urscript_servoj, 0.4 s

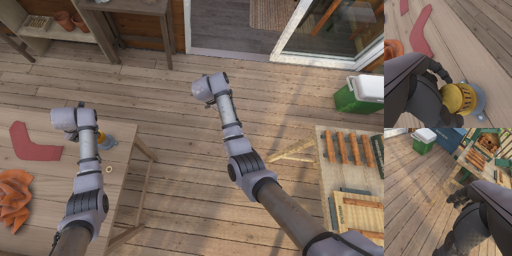R joints 35 -7 64 141 103 -77, 579 -202 973, 10 6 -99, -25 -96 -8, 96, tips 15 -12 123, 26 105 124, 5 106 125, -16 106 122, -40 102 103. L joints 29 11 63 -8 -86 71, 557 416 957, -7 -31 -95, -23 -92 31, 37, tips 15 -11 124, 24 -82 126, 5 -43 74, -11 -40 66, -27 -37 59. Torso joints 630. Base. Camera 215 -9 1717, 36 -6 -93, -16 -99 0
servoj([0.6084, -0.1226, 1.1167, 2.4625, 1.8057, -1.3442]) # right
rq_move(0) # right
set_thumb([0.015, -0.012, 0.123]) # right
set_index([0.026, 0.105, 0.124]) # right
set_middle([0.005, 0.106, 0.125]) # right
set_ring([-0.016, 0.106, 0.122]) # right
set_little([-0.040, 0.102, 0.103]) # right
servoj([0.5041, 0.1985, 1.1049, -0.1326, -1.5024, 1.2474]) # left
rq_move(158) # left
set_thumb([0.015, -0.011, 0.124]) # left
set_index([0.024, -0.082, 0.126]) # left
set_middle([0.005, -0.043, 0.074]) # left
set_ring([-0.011, -0.040, 0.066]) # left
set_little([-0.027, -0.037, 0.059]) # left
set_torso([0.630])
set_base([0.000, 0.000, 0.0000])

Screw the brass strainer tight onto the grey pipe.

servoj([0.6539, 0.1597, 0.8704, -0.1421, -1.7241, 2.1900]) # left
rq_move(181) # left
set_thumb([0.015, -0.018, 0.124]) # left
set_index([0.023, -0.074, 0.126]) # left
set_base([0.000, 0.000, 0.0001])
